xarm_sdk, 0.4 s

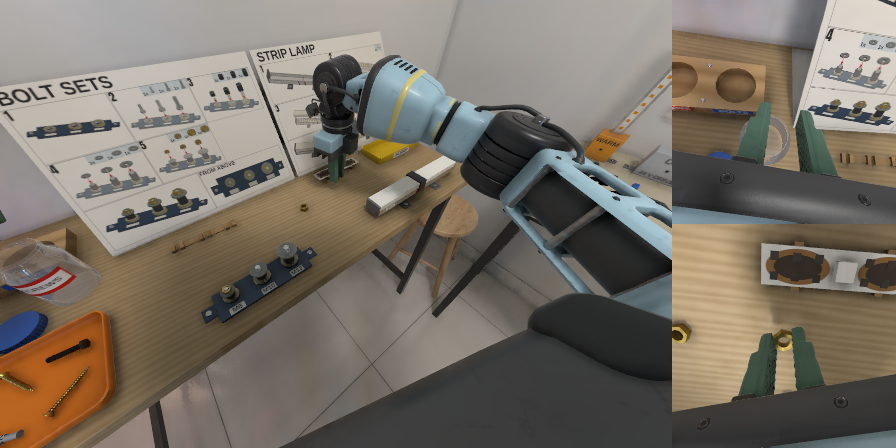R 667 -190 843, 1 0 -100, 58 -82 1, 17. L 560 338 975, 74 12 -66, 17 -99 0, 25. Base. Head -20 48. Camera 226 -27 1180, 63 -23 -74, -34 -94 0
right.set_servo_cartesian([667.3, -190.1, 842.5, 179.7, -0.5, 35.4])
right.set_gripper_position(128)
left.set_servo_cartesian([559.6, 337.9, 975.0, 179.6, -48.5, 10.2])
left.set_gripper_position(194)
base.move(0.0, 0.0, 0.0)
head.move(-20.0, 48.0)

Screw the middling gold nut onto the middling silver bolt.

right.set_servo_cartesian([630.2, -149.5, 862.5, 179.4, -0.1, 74.3])
right.set_gripper_position(105)
left.set_servo_cartesian([559.5, 338.0, 975.0, 179.6, -48.5, 10.2])
base.move(0.1, 0.0, 0.0)
